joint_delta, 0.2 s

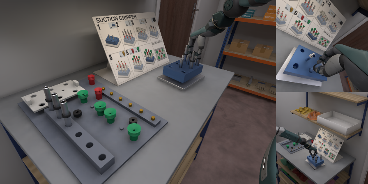R joints 21 3 120 20 0, 520 -164 132, 0 0 -100, 93 -36 0, 8, tips 15 35 125, 24 59 125, 6 58 126. Torso joints 480. Base. Camera 224 507 365, 57 -62 -54, -71 -70 5

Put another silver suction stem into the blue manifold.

R499500500500500505t500497500i500504500m500504500
